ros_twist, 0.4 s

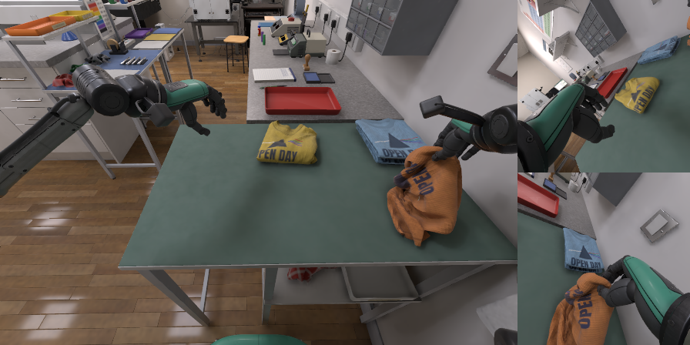R 458 -394 1047, 17 -11 -98, 84 -51 20, 0, tips 17 45 121, 20 61 126, 4 59 125, -13 54 122, -28 56 109. L 540 107 1082, 32 -26 -91, -70 58 -42, 40, tips 15 -19 124, 21 -75 126, 4 -75 125, -13 -74 122, -28 -77 110. Base. Head 0 42. Camera 115 0 1352, 69 0 -72, 0 -100 0

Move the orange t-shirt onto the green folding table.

right_twist: {linear: {x: 0.003, y: 0.036, z: 0.147}, angular: {x: -0.08, y: -0.23, z: 0.54}}
right_gripper: {position: 0.000}
right_thumb: {thumb_x: 0.000, thumb_y: 0.000, thumb_z: 0.000}
right_index: {index_x: 0.000, index_y: 0.000, index_z: 0.000}
right_middle: {middle_x: 0.000, middle_y: 0.000, middle_z: 0.000}
right_ring: {ring_x: 0.000, ring_y: 0.000, ring_z: 0.000}
right_little: {little_x: 0.000, little_y: 0.000, little_z: 0.000}
left_twist: {linear: {x: 0.000, y: 0.000, z: 0.000}, angular: {x: 0.00, y: 0.00, z: 0.00}}
left_gripper: {position: 0.040}
left_thumb: {thumb_x: 0.000, thumb_y: 0.000, thumb_z: 0.000}
left_index: {index_x: 0.000, index_y: 0.000, index_z: 0.000}
left_middle: {middle_x: 0.000, middle_y: 0.000, middle_z: 0.000}
left_ring: {ring_x: 0.000, ring_y: 0.000, ring_z: 0.000}
left_little: {little_x: 0.000, little_y: 0.000, little_z: 0.000}
cmd_vel: {linear: {x: 0.000, y: 0.000}, angular: {z: 0.000}}
head: {pan: 0.00, tilt: 0.00}
